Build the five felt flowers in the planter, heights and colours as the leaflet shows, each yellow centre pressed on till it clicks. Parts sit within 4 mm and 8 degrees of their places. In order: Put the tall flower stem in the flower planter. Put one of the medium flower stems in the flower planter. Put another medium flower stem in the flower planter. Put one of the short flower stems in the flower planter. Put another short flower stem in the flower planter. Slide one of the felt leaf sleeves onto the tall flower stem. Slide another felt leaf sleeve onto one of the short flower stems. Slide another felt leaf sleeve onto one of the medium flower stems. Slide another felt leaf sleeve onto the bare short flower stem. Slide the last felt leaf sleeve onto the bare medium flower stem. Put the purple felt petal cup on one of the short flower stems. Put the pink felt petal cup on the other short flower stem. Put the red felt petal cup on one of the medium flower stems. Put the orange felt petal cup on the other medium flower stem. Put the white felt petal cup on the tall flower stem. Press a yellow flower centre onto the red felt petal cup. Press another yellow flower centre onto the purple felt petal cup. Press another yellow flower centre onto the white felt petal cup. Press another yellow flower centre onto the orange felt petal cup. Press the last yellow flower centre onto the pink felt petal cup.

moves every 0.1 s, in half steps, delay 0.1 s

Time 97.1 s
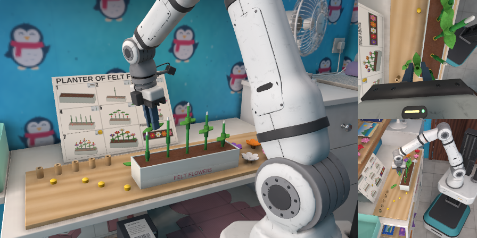C518 R486576459515598513564500423020e527472390

R493462461506468493500
R493470461505476496500
R493480466501488497500
R495490480500496500500
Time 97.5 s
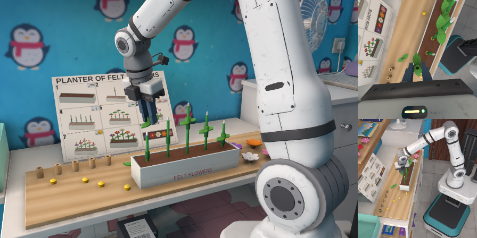C518 R485569451516597520578500437020e531469381

hold
hold
hold
R496504482
R493510466
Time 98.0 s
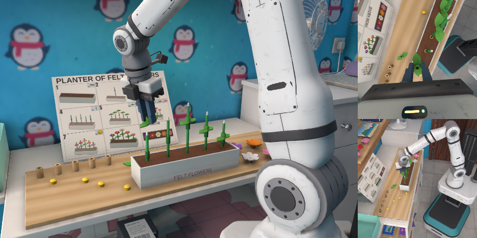C518 R484568449516597520578500438020e532468379

R492516464
R496522478
R499524489
R500522496
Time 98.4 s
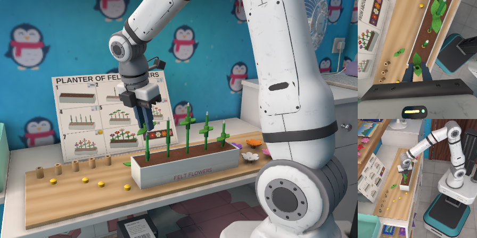C518 R483572443516597520578500438020e532467377

R499520498
R500520500498498501500
R501516502488498508500
R501514502477500517500
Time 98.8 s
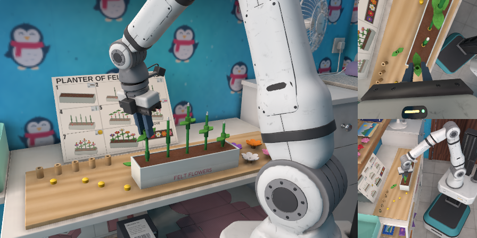C518 R483576443515597519579500438020e530468378

R502512504473502522500
R503514501474500521500
R500520500483500515500
R500528500
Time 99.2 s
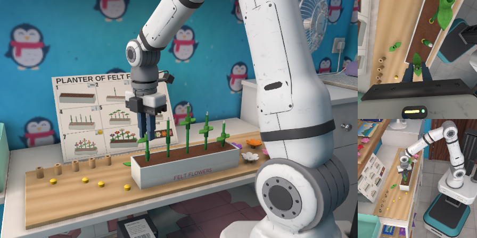C518 R483579443503600503578500438020e531469382

R500534500
R500536500
R500532500
R500524500
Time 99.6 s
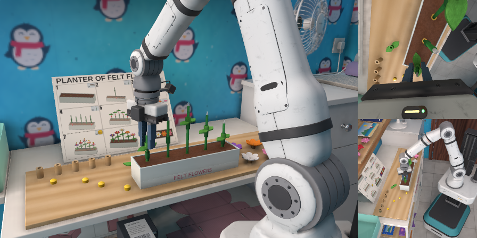C518 R483586443500600500578500438020e529470386

R500512500
hold
hold
R500500500500500500508
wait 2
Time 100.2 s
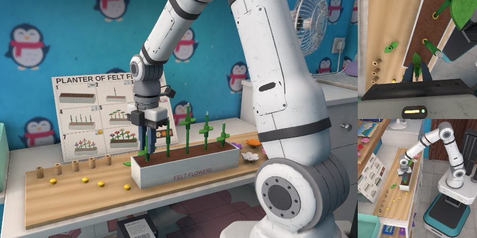C518 R483589443500600500578500438020e528471387

hold
hold
hold
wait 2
R500480500
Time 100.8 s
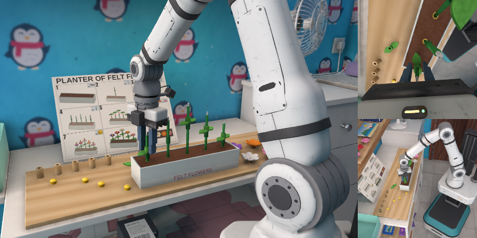C518 R483589443500600500578500438028e528471387

R500458500500500500503
R500432500
R499416503
R493418512500508500500
